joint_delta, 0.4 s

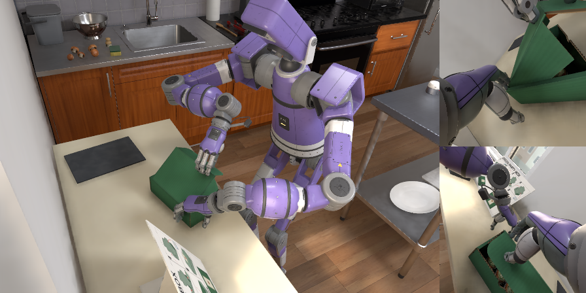R joints 90 34 -77 136 29 -90 66, 428 -4 1012, 21 -1 -98, 89 41 19, 37, tips 15 21 125, 21 73 126, 4 73 125, -12 73 122. L joints 77 38 -65 89 81 -46 -26, 549 56 897, 8 -15 -99, -45 88 -17, 68, tips 15 -5 125, 21 -89 126, 4 -88 125, -12 -89 122. Torso joints 460. Base. Camera 1028 643 1772, -56 -57 -60, -73 68 5

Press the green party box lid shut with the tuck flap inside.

R429508365538147502533499t500500500i500500500r500500500 L501499500499501499499501t500500500i500500500m500500500r500500500 B500500500
